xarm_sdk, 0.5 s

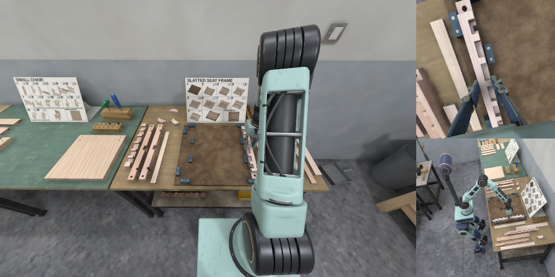R 497 -105 53, 0 -1 -100, 1 100 -1, 31. Base. Head 0 49. Camera -1 135 689, 66 0 -75, 0 -100 0
arm.set_servo_cartesian([497.0, -105.4, 52.7, -179.6, 0.2, 179.4])
arm.set_gripper_position(193)
base.move(0.0, 0.0, 0.0)
head.move(0.0, 48.8)

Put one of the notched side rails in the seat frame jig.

arm.set_servo_cartesian([497.1, -105.6, 48.7, -179.7, 0.2, 179.4])
arm.set_gripper_position(286)
base.move(-0.1, 0.2, 0.0)
head.move(-0.1, 48.6)
